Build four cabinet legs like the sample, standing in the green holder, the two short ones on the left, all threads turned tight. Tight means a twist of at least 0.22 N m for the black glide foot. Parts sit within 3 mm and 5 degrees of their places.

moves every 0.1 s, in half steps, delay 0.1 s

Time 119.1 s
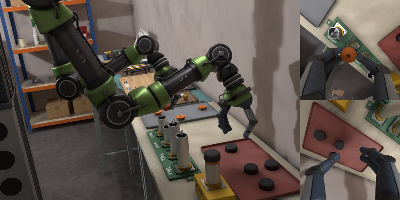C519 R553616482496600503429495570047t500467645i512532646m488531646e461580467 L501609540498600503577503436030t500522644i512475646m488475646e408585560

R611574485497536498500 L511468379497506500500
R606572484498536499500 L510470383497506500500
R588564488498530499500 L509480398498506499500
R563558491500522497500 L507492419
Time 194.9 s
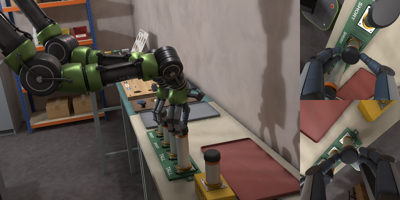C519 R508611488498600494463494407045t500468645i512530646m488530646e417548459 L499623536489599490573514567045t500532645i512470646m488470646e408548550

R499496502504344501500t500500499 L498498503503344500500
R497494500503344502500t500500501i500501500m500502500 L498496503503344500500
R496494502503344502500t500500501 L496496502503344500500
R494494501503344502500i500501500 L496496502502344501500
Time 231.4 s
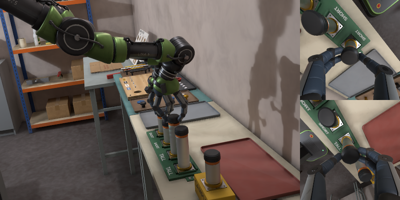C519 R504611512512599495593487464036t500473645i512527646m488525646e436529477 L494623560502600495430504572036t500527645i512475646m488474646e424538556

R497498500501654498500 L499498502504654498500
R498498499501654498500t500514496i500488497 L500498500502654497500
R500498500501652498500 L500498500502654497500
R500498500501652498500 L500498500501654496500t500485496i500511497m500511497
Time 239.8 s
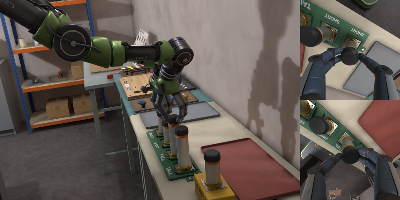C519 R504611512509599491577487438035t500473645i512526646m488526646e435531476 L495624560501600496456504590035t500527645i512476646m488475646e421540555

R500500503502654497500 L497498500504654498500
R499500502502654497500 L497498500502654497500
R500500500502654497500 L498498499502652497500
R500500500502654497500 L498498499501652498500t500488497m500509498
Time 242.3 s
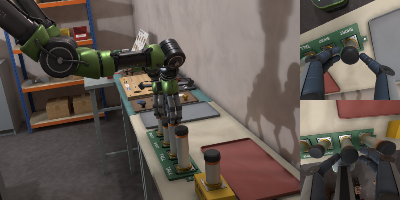C519 R504611512504599488529487405046t500468645i512531646m488530646e426540471 L495624560500600496514504599047t500532645i512469647m488469647e406550555

R494496501503346502500 L494496501503344502500
R494496498500346503500 L494496501500344503500
R494496498500346503500 L493496499500344503500
R492494497500344503500 L493496499500344503500
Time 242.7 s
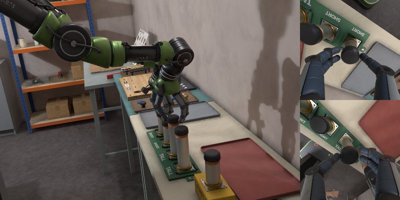C519 R504611512512599495590487459046t500468645i512531646m488531646e435531476 L495624560503600497435504576047t500533645i512468647m488469647e421540555

R492494497500344503500 L493494499498344503500t500501500
R494494495500344503500 L493494499498344503500
R495496496499346502500 L491494498496344502500
R495496496499346502500 L492496497496344502500
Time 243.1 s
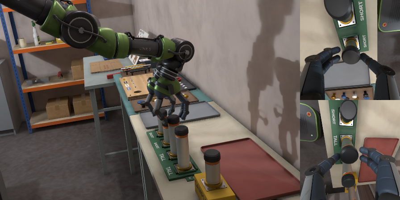C519 R504611512511599506590487541046t500468645i512531646m488531646e439524481 L495624560504600501400504502048t500533645i512468647m488469647e431532559

R495496496499346502500 L492496497497344500500
R497496498499344502500 L495496496497342500500
R497496498497344500500i500501500 L495496496497342500500
R497498498498344499500t500499500 L496498495496344499500
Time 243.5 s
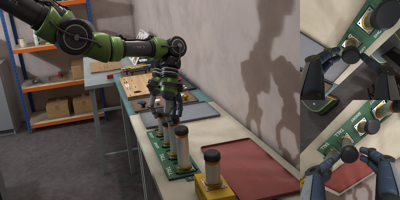C519 R504611512503599512529487595046t500468645i512531646m488531646e434528483 L495624560502600504433504426048t500533645i512468647m488469647e425537564

R498498496498344499500m500501500 L496498495497344498500
R500498497500344500500 L496498495497344498500
R500498497498344499500 L498496496497342498500
R498498499501346498500 L498496496498344496500
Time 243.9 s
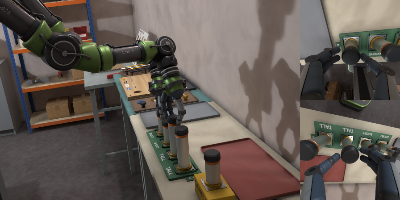C519 R504611512493599511447487584047t500467645i512532646m488532646e425538480 L495624560499600505511505401048t500533645i512468647m488469647e411547566

R498500499501346498500 L500496497498344496500
R500498500501350498500 L500498497499348494500
R500498500501354498500 L502498497499354494500
R501498498502378497500 L502496497499380494500
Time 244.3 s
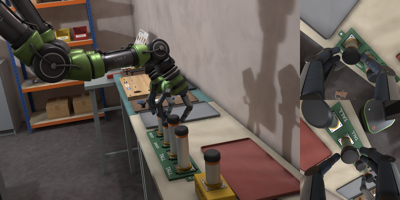C519 R504611512487599502402487517048t500467645i512532646m488532646e418544475 L494624560496600502582505443048t500534645i512468647m488469647e398554563

R501498498502420497500 L504496495499422494500
L502496497501460496500
hold
hold
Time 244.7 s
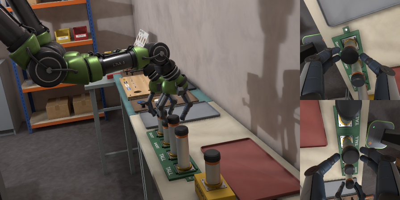C519 R504611512489599497404488474048t500467645i512532646m488532646e416546472 L495623560497600501598503483048t500534645i512468647m488469647e393555561

hold
hold
R498498499500502500500t500502500i500497500m500497500 L498498499500502500500t500497500i500504500m500504500
R498500499500506500500t500504500i500496500m500495500 L498498499500506500500t500495500i500505500m500505500
R498500499500516500500i500496500 L498498499500516500500i500505500m500505500
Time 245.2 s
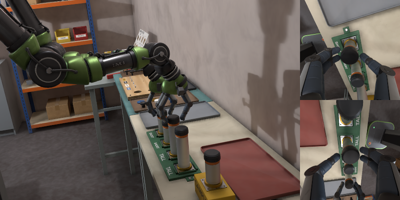C519 R504611512489599497404488473047t500467645i512531646m488532646e416547472 L495623560497600501599503484047t500533645i512469647m488469647e393555561

R497500500500530500500t500504500i500496500m500496500 L498498499500530500500t500495500i500504500m500504500
R497498498500564500500t500504500i500496500m500501500 L497500498500564500500t500499500i500502500m500502500
R497498498498598499500t500500501i500500501m500499500 L496500499500596500500t500492498i500507498m500507498
R498498496498626499500t500508499i500494499m500493499 L497500500500626500500t500485495i500513496m500512496
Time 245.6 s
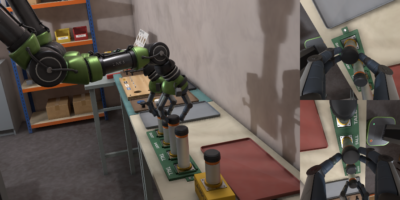C519 R504611512488599499402488487039t500472645i512527646m488528646e416546472 L495623560497600502595503469039t500529646i512473647m488474647e394555561

R498498496498640499500t500517494i500487496m500486496 L498498499498642499500t500483494m500512496
R498498496497648498500t500522492i500483495m500484495 L500498497498650499500t500484495i500512497m500512497
R497498498497652498500t500518494i500486496m500487497 L500496497497652500500t500485496
R497496498497654498500i500485496m500486497 L498496499497652500500t500486496
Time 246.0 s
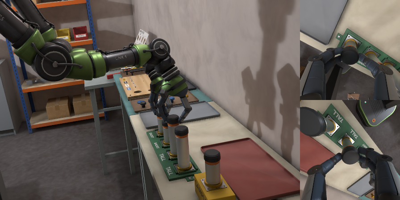C519 R504611511489599507417487555035t500474644i512526646m488526646e419543476 L495624560499600504552504415035t500527644i512475646m488475646e401552564

R497496498497654498500t500516495 L498496499497654500500
R497496498498652499500i500486496 L496496499497654500500
R495496496497652500500t500515496m500487497 L496496499499654502500
R495498496497652500500i500487497m500488497 L496498499500654503500
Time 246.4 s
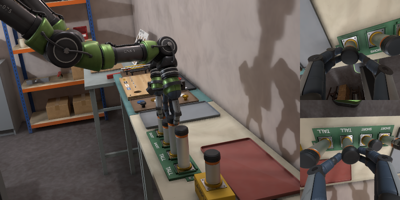C519 R504611512499599512485487598035t500474644i512526646m488526646e428535481 L495624560503600503472504404035t500527644i512475646m488475646e415544566

R495496496499652502500t500514496 L496496499500654503500t500487496i500511497m500511497
R494496498499652502500i500488497m500489497 L496496499502654504500t500487497
R494498498499654502500t500514496 L496496499502654504500
R493498499500654500500 L496496499503654502500m500510498
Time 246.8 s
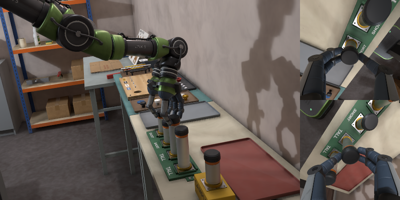C519 R504611512508599509562488577035t500473645i512526646m488526646e437525484 L495624560504600500410504457035t500527644i512475646m488475646e428534563

R493498499500654500500 L494498501503654502500
R493498499502654501500t500513496m500490497 L496498502503654500500
R496498499503654500500i500489497 L497498500503654500500i500509498
R496498499503654500500 L497498500503654500500
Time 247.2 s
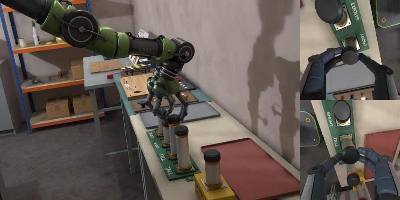C519 R504611512512599499599488505035t500473645i512526646m488526646e440524480 L495624560503600497407504538035t500527645i512475646m488476646e429533558

R497498500503652500500 L499498502506654499500
R499498502503654500500t500515496i500488497m500489497 L499498502504654498500
R499498502502654497500 L499498502504654498500t500488497m500509498
R499498502502654497500 L499498502502654497500
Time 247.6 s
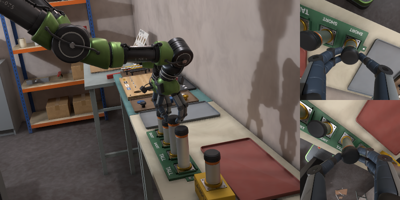C519 R504611512508599490571488430036t500473645i512526646m488525646e433533474 L495624560500600495465505594035t500527645i512475646m488476646e418542555

R499498502502654497500 L499498502502654497500
R502500501502654497500 L499498502504654495500
R502500501501654496500 L500498500504654495500
R503500500501650496500 L500498500502650494500
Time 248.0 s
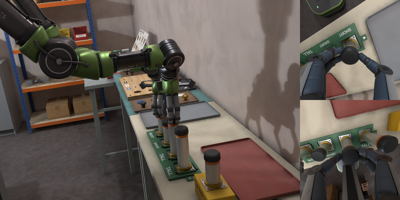C519 R504611512498599487495487401035t500473645i512526646m488525646e424542471 L495624560496600496546505588035t500527645i512475646m488475646e404551556

R503500500499642494500 L500498500501644496500
R503498500499616494500 L502496501499616494500
R503498500499574494500 L503496500499574494500
hold
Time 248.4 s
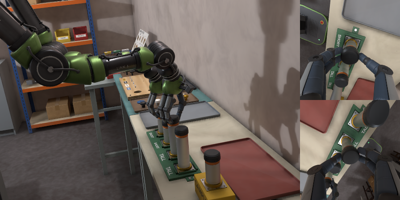C519 R504611512490599492427487433035t500473645i512526646m488525646e418546470 L495624560495600499595505530035t500527645i512475646m488475647e395555559

Rt500512497i500490498m500491498
R498498499t500510498i500492498m500493499
hold
Rt500508499i500494499m500495499 L500498500501500498500t500492498i500507498m500507498
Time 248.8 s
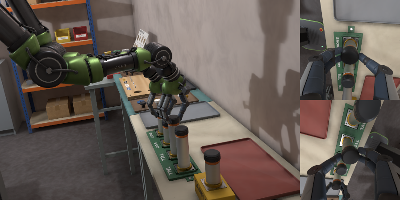C519 R504611512490599493417488445036t500473645i512526646m488526646e416546471 L495624560497600500599504515035t500527645i512475646m488475647e393555560

R498498499500498500500t500503499i500498499m500498499 L497498500501498498500t500497500i500502500m500502500
R498498499500490500500t500499500i500501500m500501500 L497496500501490498500t500501500i500499500m500499500
R496498499502456501500t500498500i500502500m500502500 L497498500500456500500t500502500i500498500m500498500
R496498499502418501500t500497500i500503500m500503500 L497498500500418500500t500503500i500497500m500497500
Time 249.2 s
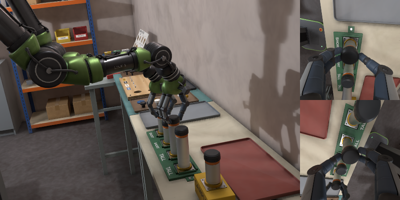C519 R504611512490599493418488444038t500472645i512527646m488526646e416546471 L495624560497600500599503516037t500528645i512474647m488474647e393555559

R494498501502382501500t500497500i500503500m500504500 L497498500500382500500t500504500i500496500m500497500
R496498499502360501500i500503500m500503500 L498498499501360498500m500497500
R497498500503350500500 L500496500503350500500i500497500m500497500
R497496500503346500500 L500496500503346500500m500497500
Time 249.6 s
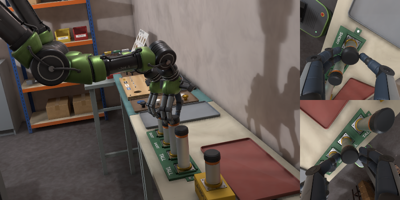C519 R504611512494599488458487410045t500468645i512530647m488530646e420545470 L494624560496600497577504564045t500532645i512470647m488471647e397554557

R497496500504344501500 L499496502503344500500
R497496500503344502500 L499496502503344500500i500499500
R496496499503344502500i500501500m500501500 L496496502503344502500
R494496501502346504500 L494496501502344504500
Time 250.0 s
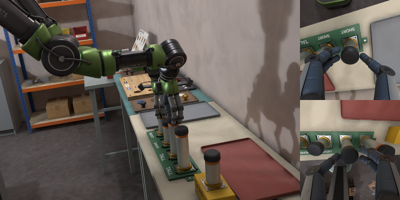C519 R504611512505599488539487409046t500468645i512531647m488530646e428538472 L495624560500600496504504600047t500533645i512469647m488468647e410548555

R494496498500346503500 L494496501500344503500
R494494498500346503500m500501500 L493496499500344503500
R492494497500344503500 L493496499500344503500
R494494498500344503500 L493494499499344504500
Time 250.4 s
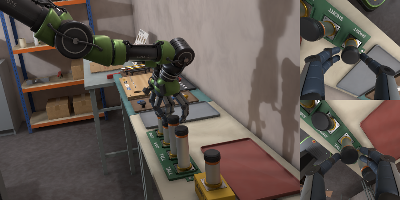C519 R504611512512599496594487469047t500468645i512532647m488531646e437528477 L495624560503600498427504569048t500533645i512468647m488468647e425537555

R495494496500344503500 L493494499498344503500
R495496496499346502500 L494494498499344502500
R494496495499346502500 L492494497497344500500
R495496496499346502500 L492494497497344500500
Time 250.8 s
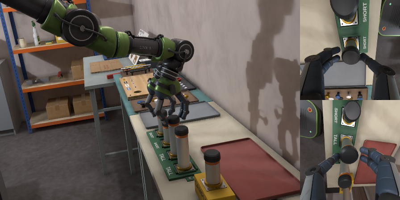C519 R505611512511599507585487550047t500467645i512532647m488532646e440523482 L495624560504600501400504491048t500533645i512468647m488468647e431531561

R495496496499344502500 L492496497496344499500
R497496498497344500500t500499500 L495496496496344499500
R497498498498344499500 L496498495496344499500
R497498498498346499500 L498496496496342499500
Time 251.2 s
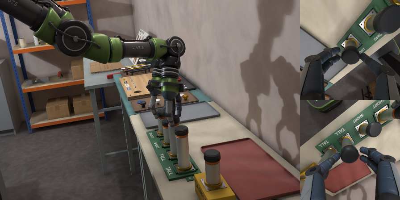C519 R504611512502599513519487597047t500467645i512532647m488532646e432530483 L495624560502600504441504419048t500533645i512468647m488468647e422540565

R498498496500346500500 L498498496497342498500
R500498497498346499500 L498496496497342498500
R500498497500344500500 L498498496500344497500
R500498500501344498500 L500496497500344497500
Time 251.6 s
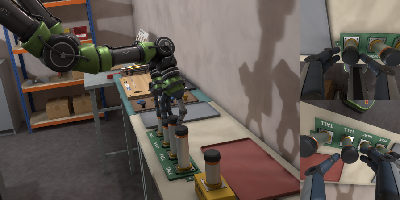C519 R504611512492599510439487578048t500467645i512532647m488532646e423540479 L495624560498600504522504403048t500533645i512468647m488468647e407549565

R500498500501348498500 L500496497501350496500
R500500500502356497500 L502496497499354494500
R500500500502380497500 L502496497501380493500
R501498498502422497500 L502496497499420494500
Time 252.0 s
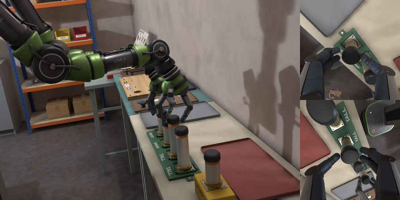C519 R504611512487599501401487508048t500467645i512532647m488532646e417545474 L494624560495600502587505451048t500533645i512468647m488468647e396554562

L502496497
R498498499501486498500
hold
L498500499501500498500
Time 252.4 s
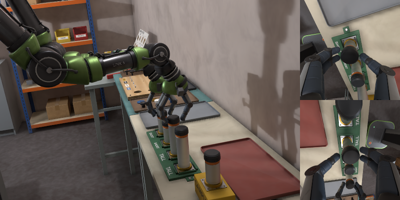C519 R504611512489599497404488474048t500467645i512532647m488532646e416546472 L495623560497600500599503483048t500533645i512468647m488468647e393555561

hold
R498498499
Rt500503500i500497500m500497500 Lt500497500i500503500m500504500
R498498499500502500500t500511500i500488500m500489500 L497498500500502500500t500489500i500512500m500512500
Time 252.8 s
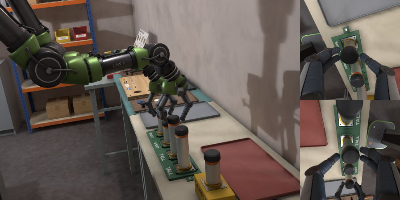C519 R504611512489599497404489474048t500467645i512532647m488532646e416547472 L495624560497600501599503484048t500533645i512468647m488468647e393555561

R498498499500504500500t500512500m500489500 L497498500500504500500t500491500i500508500m500508500
R497498498500512500500t500506499i500495499m500495499 L497498500500512500500t500494499i500505499m500505499
R498500499500524500500t500514494i500489496m500489496 L497500500500524500500t500485495i500512496m500511496
R497502498500556500500t500525489i500481493m500481493 L498502499500556500500t500475490i500520493m500519493
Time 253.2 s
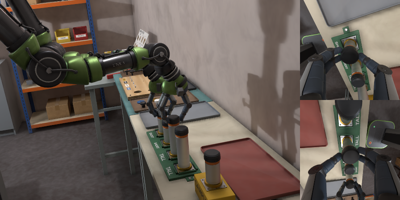C519 R504611512489599498404488476037t500473646i512526647m488527647e416546472 L495624560497600501598503481038t500528646i512473647m488474647e393555561

R498502496498592499500t500527489i500480493m500479493 L498502499500592500500t500474488i500521492m500521492
R498500496498622499500t500527489i500478493m500478493 L496502499500622500500t500472488i500524492m500523492
R498500496498642499500 L496500499500642500500t500473489
R497500498498652499500 L497500498498654499500m500522493
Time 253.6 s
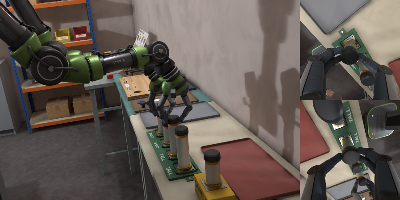C519 R504611512488599502402488515034t500474644i512525646m488526646e417545474 L495624560497600503583504445034t500526644i512474646m488475646e396554563

R497500498498658499500 L498500499497660500500
R497500498497660498500 L498500499497660500500
R497498498496660499500 L497500500497660500500
R496498499497660500500 L497500500498660503500
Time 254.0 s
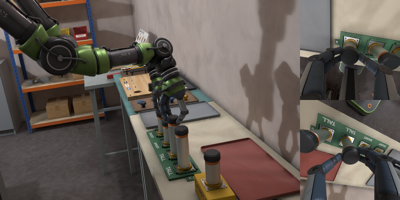C519 R504612511494599511446487583034t500475644i512525646m488526646e423539479 L495624560500600504514504401034t500526644i512474646m488475646e408549565

R496498499497658500500 L496500502498660503500
R497498498497658500500 L496500502499660504500
R494498498499658502500 L496500502500660503500
R494498498499660502500 L496500502500660503500
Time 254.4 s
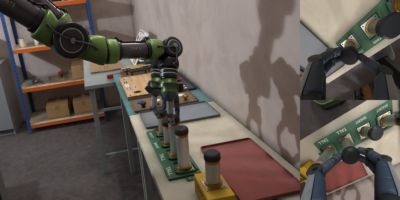C519 R504612512504599512528488595034t500475644i512525646m488526646e433529483 L495624560504600502434504425034t500526644i512474646m488475646e423538565

R493498499502660501500 L496500502500660503500
R494498501502660501500 L494500501502662501500
R494500501502660501500 L497500500503662502500
R496500502502660501500 L497500500504662501500
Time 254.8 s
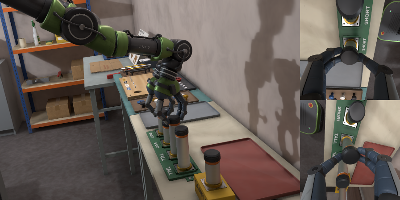C519 R504612512512599504591487540034t500475644i512525646m488526646e440522483 L495624560504600498400504502034t500526644i512474646m488475646e432530560

R496500502502660501500 L497500500503660500500
R496500502503660500500 L497500500503660500500
R499500502504660498500 L497500500504660498500
R499500502504660498500 L497500500504660498500
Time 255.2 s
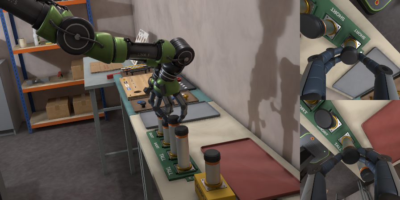C519 R504612512511599493589487456034t500475644i512525646m488526646e437529477 L495624560501600495437504578034t500526644i512474646m488475646e423538555

R502500501504662498500 L498500499504660498500
R502500501504650498500 L498500499504650498500
R500500503502630497500t500525490i500477492m500477492 L497500500504630498500
R499500502502606497500 L497498500502606497500
